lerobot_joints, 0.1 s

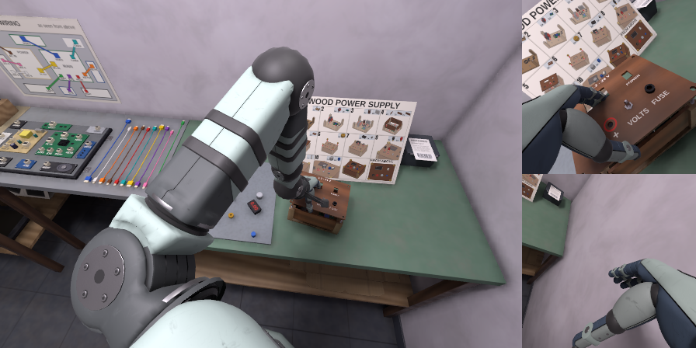R joints 166 -1 -85 100 -79 -37 -11, 332 -454 549, 0 0 -100, 100 0 0, 81, tips 13 -10 103, 18 89 104, 3 90 105, -11 90 102. L joints 116 6 -2 111 -5 34 19, 512 214 116, 8 -27 -96, -94 -35 2, 74, tips 15 -3 105, 18 -91 103, 3 -87 105, -9 -33 55. Torso joints 838. Base. Head 43 52. Camera 109 50 764, 45 42 -79, 69 -73 0
{"right_j1.pos": 165.6, "right_j2.pos": -1.3, "right_j3.pos": -85.3, "right_j4.pos": 100.0, "right_j5.pos": -78.6, "right_j6.pos": -37.2, "right_j7.pos": -10.8, "right_grip.pos": 100, "right_thumb_x.pos": 12.5, "right_thumb_y.pos": -10.3, "right_thumb_z.pos": 103.3, "right_index_x.pos": 17.8, "right_index_y.pos": 89.0, "right_index_z.pos": 104.3, "right_middle_x.pos": 3.3, "right_middle_y.pos": 89.6, "right_middle_z.pos": 105.3, "right_ring_x.pos": -10.5, "right_ring_y.pos": 89.9, "right_ring_z.pos": 102.2, "left_j1.pos": 116.3, "left_j2.pos": 5.6, "left_j3.pos": -2.3, "left_j4.pos": 111.5, "left_j5.pos": -4.9, "left_j6.pos": 34.3, "left_j7.pos": 18.7, "left_grip.pos": 91, "left_thumb_x.pos": 15.1, "left_thumb_y.pos": -3.1, "left_thumb_z.pos": 105.0, "left_index_x.pos": 17.9, "left_index_y.pos": -91.4, "left_index_z.pos": 102.6, "left_middle_x.pos": 2.6, "left_middle_y.pos": -87.3, "left_middle_z.pos": 105.4, "left_ring_x.pos": -8.8, "left_ring_y.pos": -33.4, "left_ring_z.pos": 55.3, "t1.pos": 837.6, "forward.pos": 0.0, "left.pos": 0.0, "turn_left.pos": 0.0, "pan.pos": 43.3, "tilt.pos": 51.9}

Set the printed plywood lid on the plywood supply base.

{"right_j1.pos": 165.6, "right_j2.pos": -1.3, "right_j3.pos": -85.3, "right_j4.pos": 100.0, "right_j5.pos": -78.6, "right_j6.pos": -37.2, "right_j7.pos": -10.8, "right_grip.pos": 100, "right_thumb_x.pos": 12.5, "right_thumb_y.pos": -10.3, "right_thumb_z.pos": 103.3, "right_index_x.pos": 17.8, "right_index_y.pos": 89.0, "right_index_z.pos": 104.3, "right_middle_x.pos": 3.3, "right_middle_y.pos": 89.6, "right_middle_z.pos": 105.3, "right_ring_x.pos": -10.6, "right_ring_y.pos": 89.9, "right_ring_z.pos": 102.2, "left_j1.pos": 116.2, "left_j2.pos": 5.3, "left_j3.pos": -1.9, "left_j4.pos": 111.0, "left_j5.pos": -4.4, "left_j6.pos": 34.0, "left_j7.pos": 19.2, "left_grip.pos": 73, "left_thumb_x.pos": 15.2, "left_thumb_y.pos": -21.8, "left_thumb_z.pos": 104.5, "left_index_x.pos": 17.6, "left_index_y.pos": -83.3, "left_index_z.pos": 105.0, "left_middle_x.pos": 3.1, "left_middle_y.pos": -79.1, "left_middle_z.pos": 106.3, "left_ring_x.pos": -8.8, "left_ring_y.pos": -33.3, "left_ring_z.pos": 55.4, "t1.pos": 837.7, "forward.pos": 0.0, "left.pos": 0.0, "turn_left.pos": 0.0, "pan.pos": 43.3, "tilt.pos": 51.9}
